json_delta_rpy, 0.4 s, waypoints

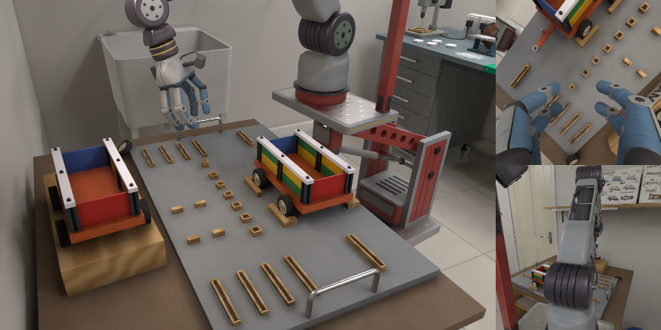R 775 99 170, -27 18 -95, 81 57 -12, 52, tips 18 -34 146, 18 34 147, -18 34 147, -18 -34 147. Base. Camera 1171 926 546, -49 -73 -48, -83 55 1

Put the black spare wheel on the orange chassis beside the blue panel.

{"arm": {"position": {"x": 59.5, "y": -128.3, "z": -49.2}, "rotation": {"roll": 9.7, "pitch": 4.0, "yaw": 24.9}, "thumb": {"thumb_x": 0.0, "thumb_y": -0.1, "thumb_z": 0.0}, "index": {"index_x": 0.0, "index_y": 0.3, "index_z": 0.0}, "ring": {"ring_x": 0.0, "ring_y": -0.3, "ring_z": 0.0}}, "base": {"forward": -0.1, "left": -0.1, "turn_left": 0.0}}
